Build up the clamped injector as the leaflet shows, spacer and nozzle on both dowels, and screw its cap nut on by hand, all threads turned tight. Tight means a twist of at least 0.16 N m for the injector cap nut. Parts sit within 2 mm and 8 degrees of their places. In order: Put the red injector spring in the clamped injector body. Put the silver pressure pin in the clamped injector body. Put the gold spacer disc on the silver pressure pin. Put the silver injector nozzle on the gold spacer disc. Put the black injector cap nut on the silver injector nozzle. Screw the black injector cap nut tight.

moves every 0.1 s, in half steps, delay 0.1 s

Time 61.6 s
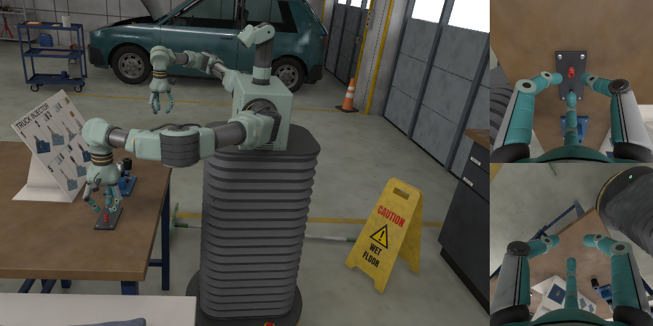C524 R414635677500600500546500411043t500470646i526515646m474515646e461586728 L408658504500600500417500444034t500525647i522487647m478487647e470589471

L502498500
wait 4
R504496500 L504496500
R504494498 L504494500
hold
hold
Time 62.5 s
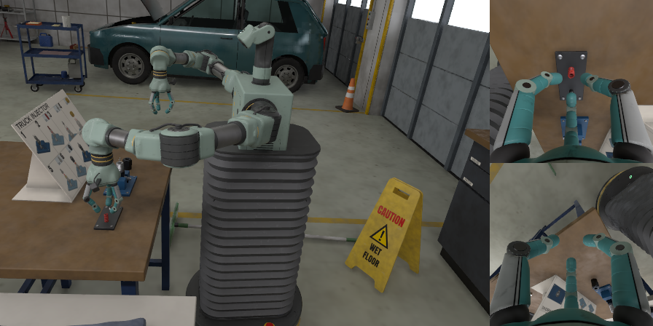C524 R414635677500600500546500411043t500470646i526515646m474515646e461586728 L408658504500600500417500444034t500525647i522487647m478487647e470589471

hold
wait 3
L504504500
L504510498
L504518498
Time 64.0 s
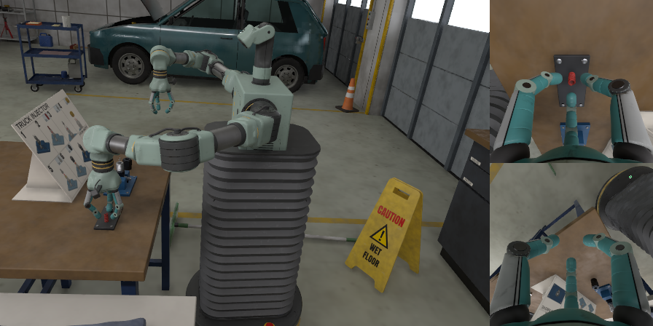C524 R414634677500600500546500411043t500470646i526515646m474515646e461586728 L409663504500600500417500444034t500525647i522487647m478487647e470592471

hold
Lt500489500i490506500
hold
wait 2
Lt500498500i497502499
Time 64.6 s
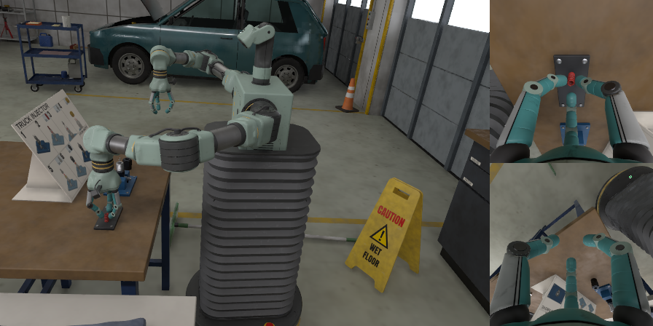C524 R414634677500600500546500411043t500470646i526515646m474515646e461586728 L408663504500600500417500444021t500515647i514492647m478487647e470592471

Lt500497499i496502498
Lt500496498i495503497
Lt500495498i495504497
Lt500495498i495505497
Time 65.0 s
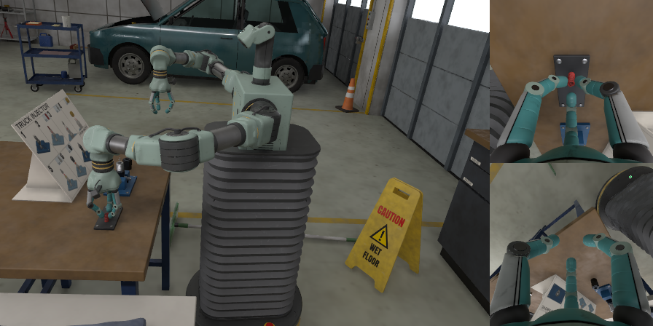C524 R414634677500600500546500411043t500470646i526515646m474515646e461586728 L408663504500600500417500444020t500514647i512492647m478487647e470592471

Lt500495498i496506497
hold
hold
L502492500
L502484500
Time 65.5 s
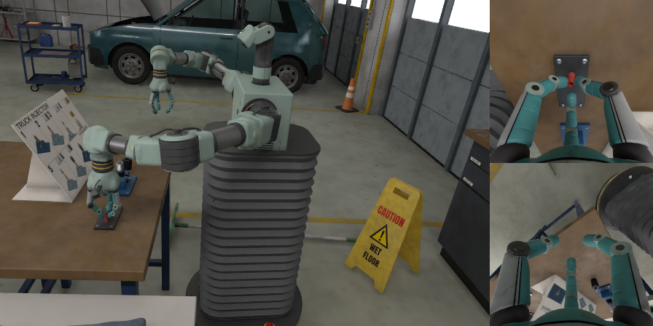C524 R414634677500600500546500411043t500470646i526515646m474515646e461586728 L408663504500600500417500444019t500514647i511492647m478487647e470592471

L502474500
L502466502
L503456510
L501448524
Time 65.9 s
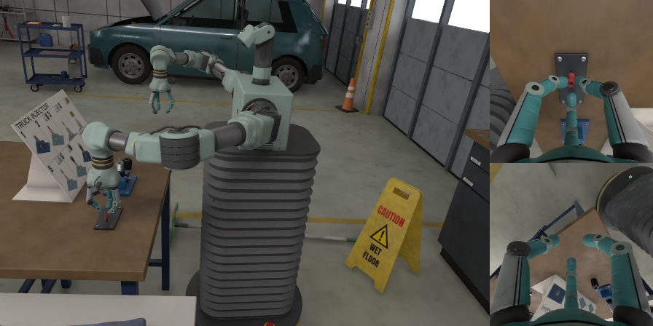C524 R414634677500600500546500411043t500470646i526515646m474515646e461586728 L408660504500600500417500444019t500513647i511492646m478487647e470590471

L495438554
L492434585
L488434611
R502498502 L488436625
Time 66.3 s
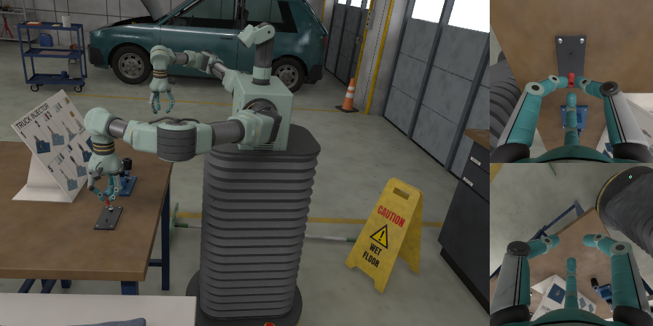C524 R414634677500600500546500411043t500470646i526515646m474515646e461586728 L408652510500600500417500444019t500513647i511492646m478487647e467586473

L487438631
L487440633502500500500
L487442633504500500500
L487442633508500502500
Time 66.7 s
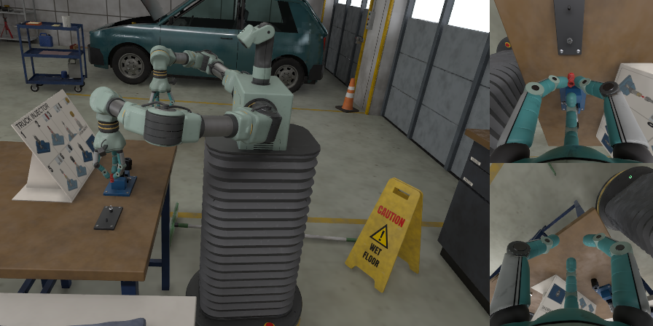C524 R414634678500600500546500411043t500470646i526515646m474515646e461586728 L405642533500600500417500444019t500513647i511492646m478487647e458581483

L487446631508498502500
L488450627510498501500
L490464609508500502500
L494478586508500502500
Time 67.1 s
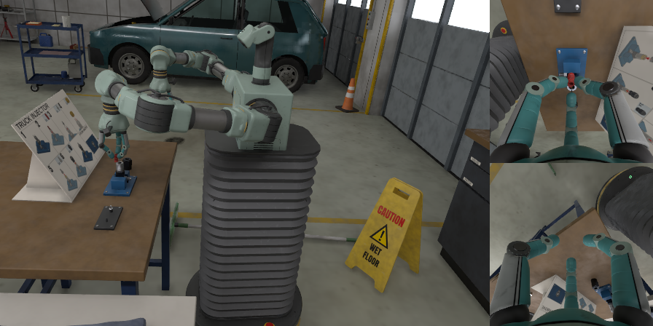C524 R414634678500600500546500411043t500470646i526515646m474515646e461586728 L403634553499600504418502443019t500513647i511492646m478487647e449577495

L497494556
L500504530504500500500
hold
hold
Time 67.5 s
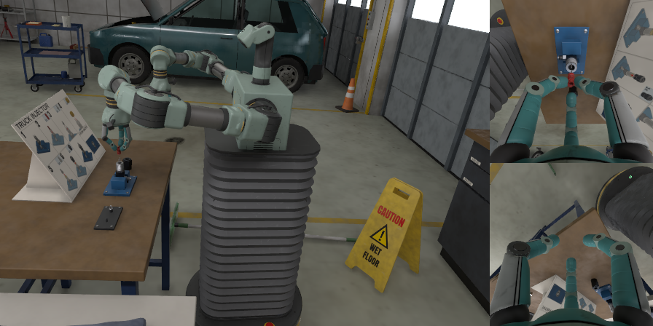C524 R414634678500600500546500411043t500470646i526515646m474515646e461586728 L402633562499600507417503444019t500513647i511492646m478487647e445577502

hold
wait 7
L504498496
hold
hold
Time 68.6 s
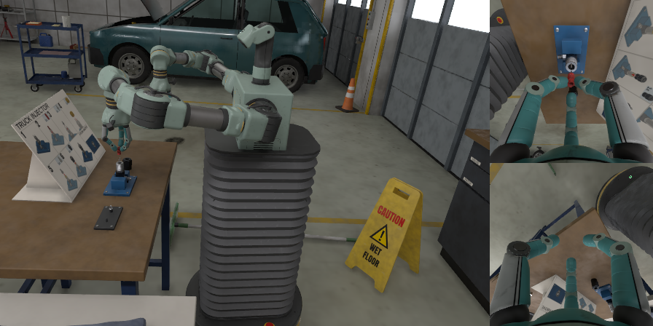C524 R414634678500600500546500411043t500470646i526515646m474515646e461586728 L402633562500600507417504444019t500513647i511492646m478487647e445577502

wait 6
L502500500500500502500
L502504500
L502508502
L504512502
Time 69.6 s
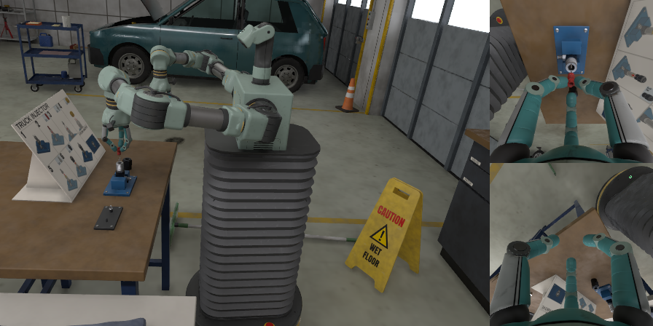C524 R414634678500600500546500411043t500470646i526515646m474515646e461586728 L402633562499600507417503444019t500513647i511492646m478487647e445578502

L504512500
L504514500
L502512498
L502512498
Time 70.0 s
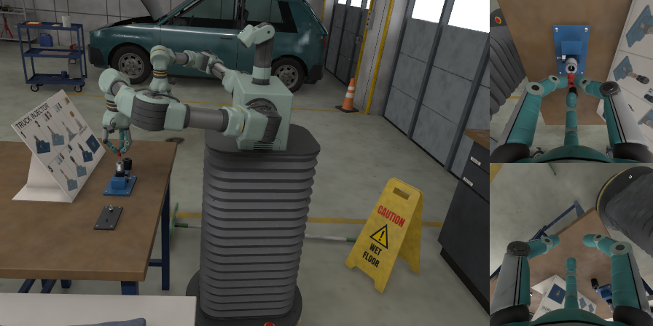C524 R414634678500600500546500411043t500470646i526515646m474515646e461586728 L402636563499600507417503444019t500513647i511492646m478487647e445579502

L502512498
L504512498
L504512498
L504512498
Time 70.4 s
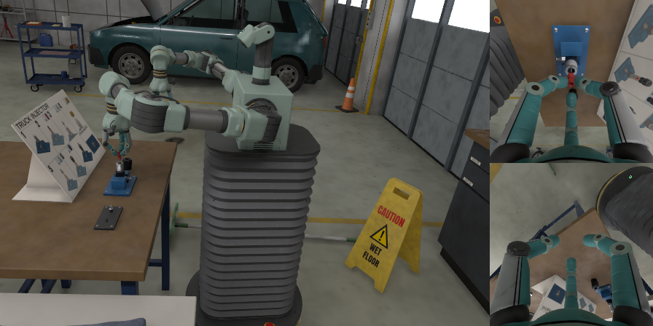C524 R414634678500600500546500411043t500470646i526515646m474515646e461586728 L402638563499600507417503444019t500513647i511492646m478487647e445580502

L502512498
L502512498
L502510498
L502508500
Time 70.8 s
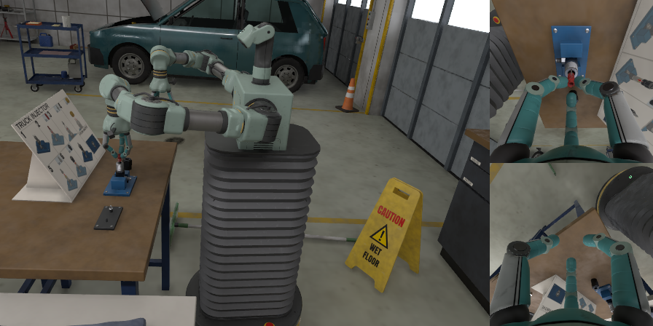C524 R414634678500600500546500411043t500470646i526515646m474515646e461586728 L402640563499600507417503444019t500513647i511492646m478487647e444582502

L504506500
L504506500
L504506498
L502508498
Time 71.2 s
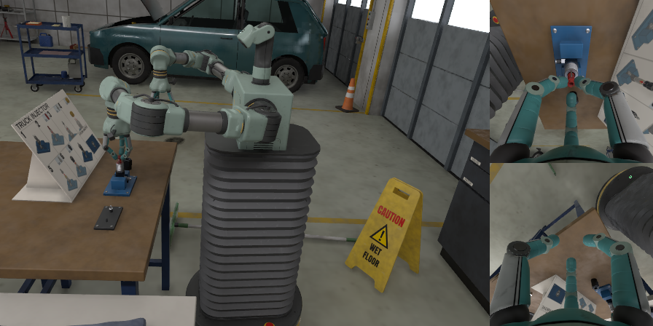C524 R414634678500600500546500411043t500470646i526515646m474515646e461586728 L402642563499600507417503444019t500513647i511492646m478487647e444583502

L502510498
L502510498
hold
hold
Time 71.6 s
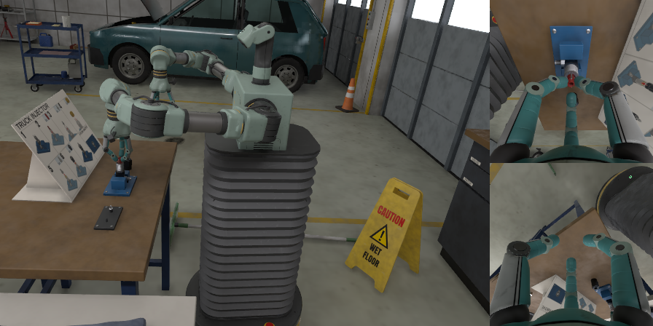C524 R414634678500600500546500411043t500470646i526515646m474515646e461586728 L402643563499600507417503444019t500513647i511492646m478487647e444584501

L504500498
hold
hold
hold
Lt500500499i500501500
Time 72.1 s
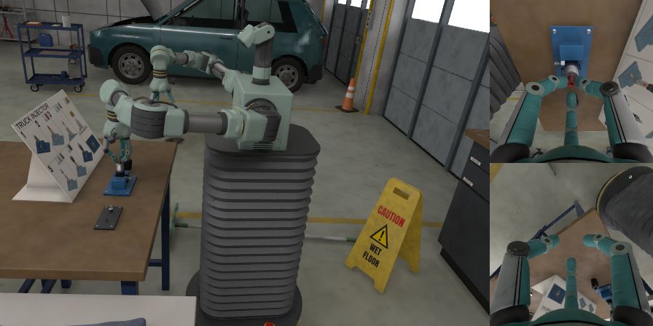C524 R414634678500600500546500411043t500470646i526515646m474515646e461586728 L402644563499600507417503444019t500513647i511492646m478487647e444584501

L502494498t500500499i500501500
L502488498t500501500i501500500m499499500
L502480498t500502500i502499500m498499500
L503470488t500503500i503498500m496498500
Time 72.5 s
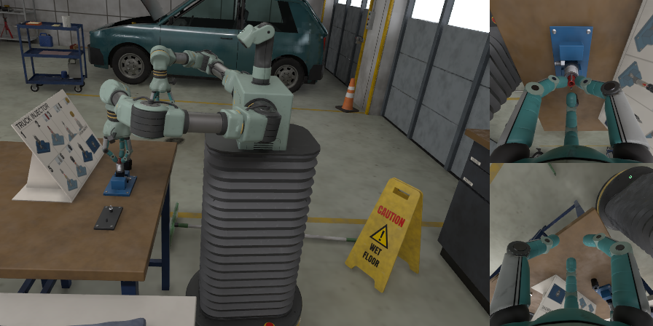C524 R414634678500600500546500411043t500470646i526515646m474515646e461586728 L402644562499600507417503444020t500515646i512492647m478487647e444584501

L507466474t500503500m498499500
L511480441t500505500i504498500m501501500
L516502411i504499500m504502500
L518526385m506503500
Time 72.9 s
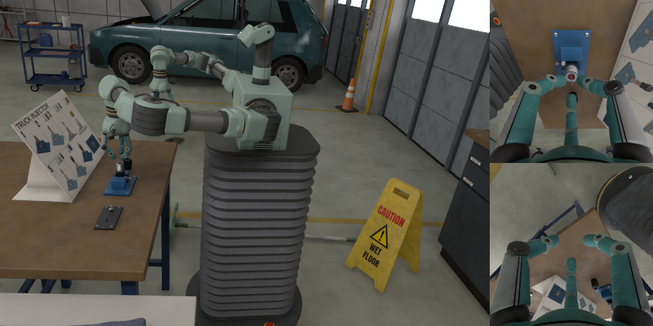C524 R414635678500600500546500411043t500470646i526515646m474515646e461586728 L402640561499600507417503444026t500518647i515490647m476486647e446581499

L520540373
L519548371496500500500
L519552371492500498500
L520554375490500499500
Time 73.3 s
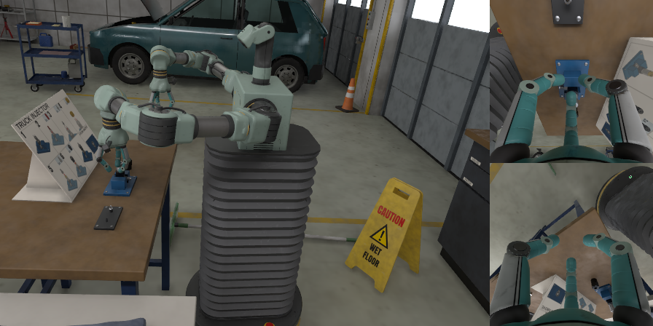C524 R414634677500600500546500411043t500470646i526515646m474515646e461586728 L404645541499600507417503444027t500521647i518489647m481489647e454584486

L518554383490500499500
L517552403492500498500
L514546427492500498500
L510536453
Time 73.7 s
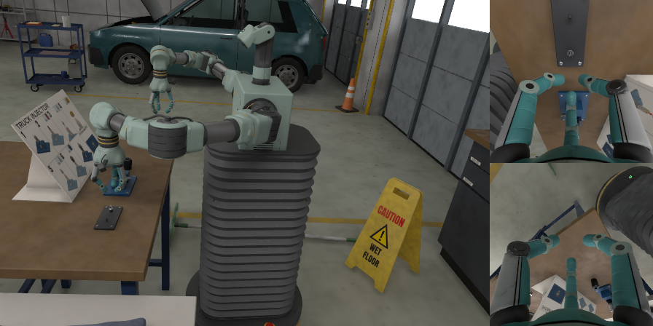C524 R414634678500600500546500411043t500470646i526515646m474515646e461586729 L406652525499600503417501444026t500521647i518489647m482489647e462588478

L505524476
L503514490
hold
hold
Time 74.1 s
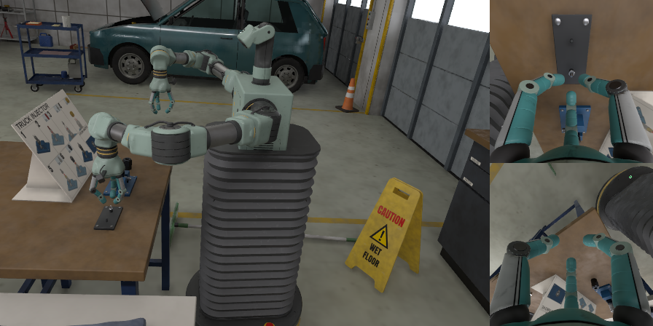C524 R414634677500600500546500411043t500470646i526515646m474515646e461586728 L407658517500600500417500444026t500521647i518489647m482489647e464590476

hold
hold
L502498500
hold
L500498502
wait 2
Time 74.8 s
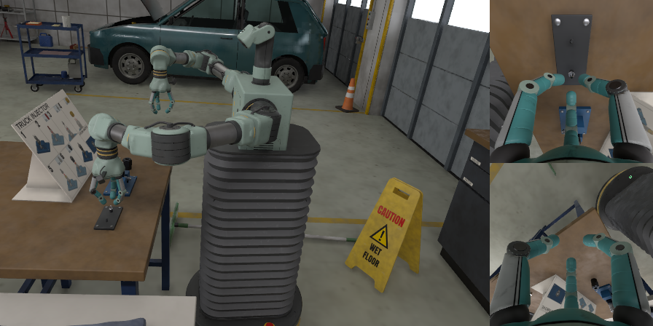C524 R414634677500600500546500411043t500470646i526515646m474515646e461586728 L407659517500600500417500444026t500521647i518489647m482489647e464590476

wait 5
L504504500
L504510500
L504516500
L502518500
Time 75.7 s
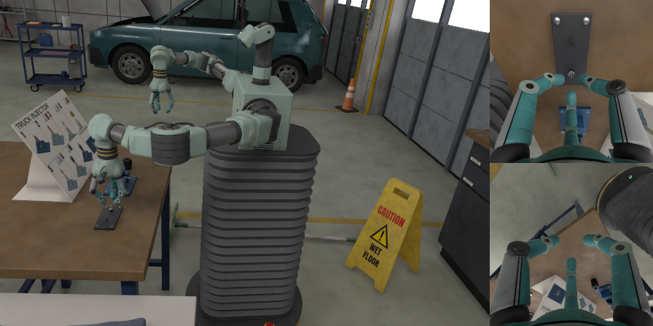C524 R414634677500600500546500411043t500470646i526515646m474515646e461586728 L407659518500600500417500444026t500521647i518489647m482489647e463591476

L502518498
L502516500
hold
L502506500
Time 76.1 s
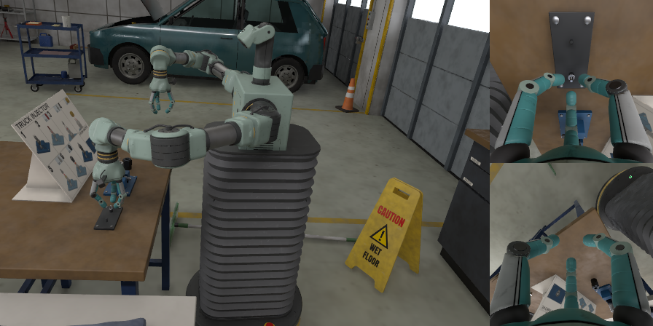C524 R414634677500600500546500411043t500470646i526515646m474515646e461586728 L407662518500600500417500444026t500521647i518489647m482489647e463592476

hold
hold
hold
Lt500490500i492505500
Lt500489500i491505500
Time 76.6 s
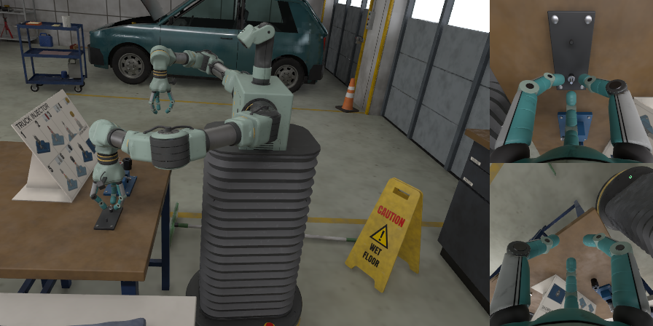C524 R414634677500600500546500411043t500470646i526515646m474515646e461586728 L407664518500600500417500444026t500521647i518489647m482489647e463593476

Lt500490500i491505500
hold
hold
Lt500498500i497503499
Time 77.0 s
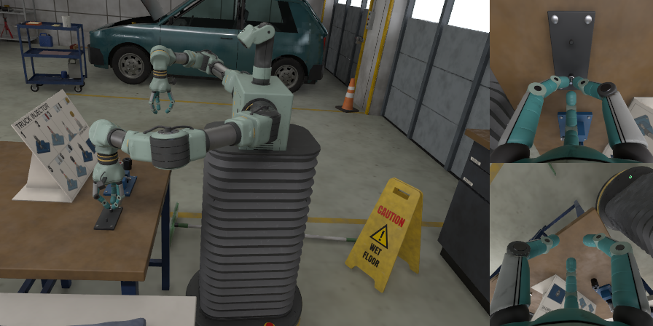C524 R414634677500600500546500411043t500470646i526515646m474515646e461586728 L407664518500600500417500444013t500511647i510494648m482489647e463593476

Lt500497499i496504498
Li496505496
Lt500497498i495505496
Lt500496497i495506495
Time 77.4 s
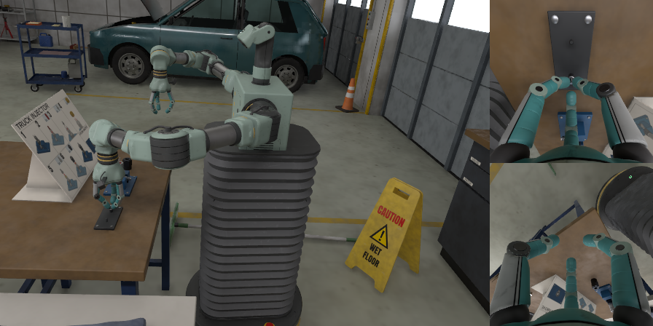C524 R414634677500600500546500411043t500470646i526515646m474515646e461586728 L407663518500600500417500444012t500510647i509494647m482489647e463593476

Li495506495
hold
hold
hold
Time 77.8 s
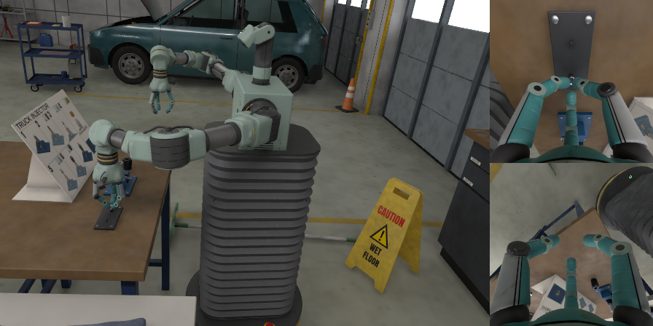C524 R414634677500600500546500411043t500470646i526515646m474515646e461586728 L407664518500600500417500444012t500510646i509494646m482489647e463593476

L502492500
L502484500
L502474500
L502466500
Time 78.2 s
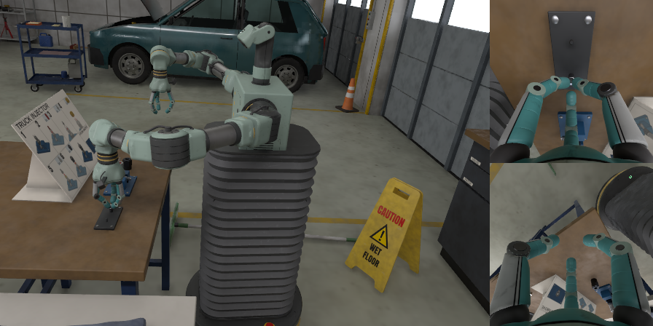C524 R414634677500600500546500411043t500470646i526515646m474515646e461586728 L407663518500600500417500444012t500510646i509494646m482489647e463593476

L502456508
L499446520
L496436548
L492430577
